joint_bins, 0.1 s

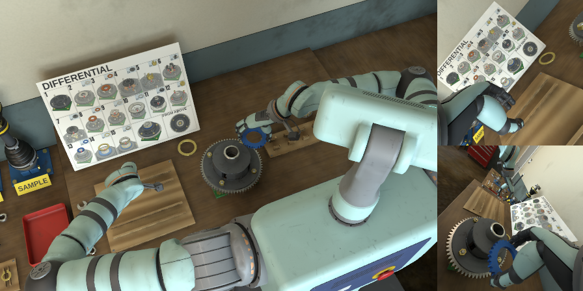R joints 59 46 -66 118 71 -66 44, 394 -20 172, 1 1 -100, 50 86 2, 65, tips 13 1 105, 18 78 105, 3 79 105. L joints 25 78 -49 118 49 -54 72, 419 332 103, -1 0 -100, -100 9 1, 28, tips 12 -19 104, 18 -59 105, 4 -60 105. Torso joints 328. Base. Camera -173 298 1180, 49 -18 -85, -37 -93 -1

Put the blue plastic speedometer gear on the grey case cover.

133 115 126 122 125 122 137 158 128 128 128 128 128 128 128 128 128 128 128 128 128 128 128 128 87 128 128 128 128 128 128 128 128 128 128 128 128 128
